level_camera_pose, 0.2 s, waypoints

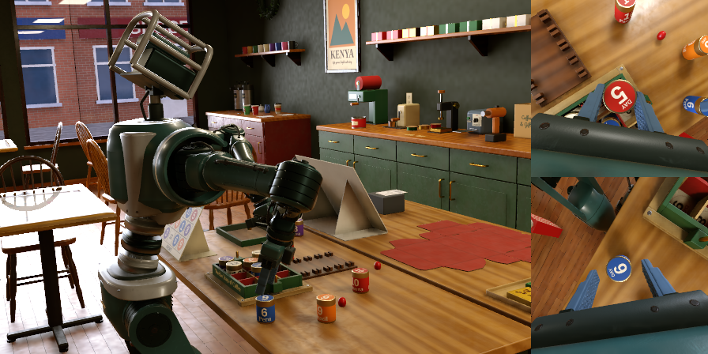R -23 525 1421, -30 95 11, 32 0 95, 66. L 34 481 1638, 41 90 -13, -31 0 -95, 46. Base. Camera 621, -1 18 98, 100 4 0
R494631605470595511532500595066 L508620660541590487469500405046 B500500500

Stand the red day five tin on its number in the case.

R494632605 L508623659541590486469500405042 B499500500
